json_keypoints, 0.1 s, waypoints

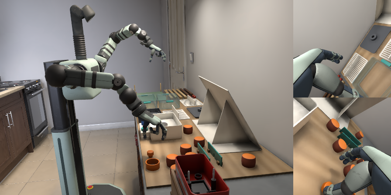R 494 -452 89, -1 0 -100, 99 -14 -1, 63, tips 12 1 105, 20 77 105, 5 77 105, -9 33 55. L 498 259 351, 0 0 -100, -100 0 0, 81, tips 13 11 103, 20 -89 104, 6 -89 105, -8 -33 56. Base. Camera 553 -1310 462, -9 97 -23, 100 8 -6
{"right": {"points": [495.2, -452.6, 208.6, 452.8, -446.6, 89.0, 535.4, -457.9, 88.2], "thumb": [12.2, 1.4, 104.6], "index": [19.6, 77.4, 105.2], "middle": [5.2, 77.5, 105.4], "ring": [-8.7, 33.5, 55.1]}, "left": {"points": [497.9, 259.3, 471.2, 447.4, 259.3, 351.3, 548.0, 259.3, 351.1], "thumb": [12.6, 10.6, 103.2], "index": [19.7, -88.9, 104.3], "middle": [5.5, -89.4, 105.3], "ring": [-8.3, -33.3, 55.9]}, "base": [0.0, 0.0, 0.000]}

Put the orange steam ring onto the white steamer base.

{"right": {"points": [488.6, -502.6, 198.6, 447.5, -493.3, 78.7, 528.7, -512.5, 78.4], "thumb": [12.3, 2.1, 104.6], "index": [19.6, 77.6, 105.2], "middle": [5.2, 76.9, 105.4], "ring": [-8.4, 33.4, 54.5]}, "left": {"points": [497.8, 259.3, 471.2, 447.4, 259.3, 351.2, 548.0, 259.3, 351.1], "thumb": [12.6, 10.3, 103.3], "index": [19.3, -89.0, 104.3], "middle": [5.6, -89.5, 105.3], "ring": [-8.2, -33.3, 56.3]}, "base": [0.2, 0.5, -0.001]}
